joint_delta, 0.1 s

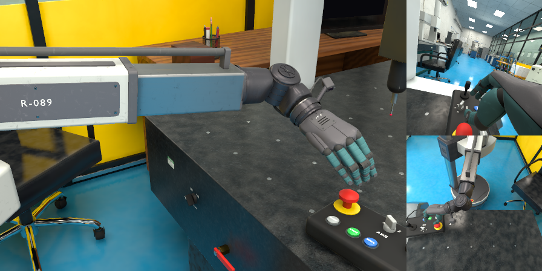R joints 54 84 185 117 72 -64, 345 -705 844, -6 -55 -84, -82 -45 35, 33, tips 15 24 122, 21 71 123, 4 72 123, -12 72 120, -28 74 108. Torso joints 538. Camera -359 -594 1250, 86 24 -45, 26 -96 -1

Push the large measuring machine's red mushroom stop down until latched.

R500497499499498503501t500500500i500500500m500500500r500500500l500500500
